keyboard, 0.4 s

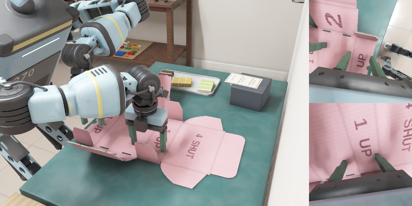R -47 569 671, 0 100 0, 92 0 -40, 84. L -221 532 747, 8 98 -19, -90 15 41, 56. Base. Camera 583, -3 54 84, 100 5 0

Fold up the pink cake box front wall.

L> a16 f33 w6 i8 q1 j1
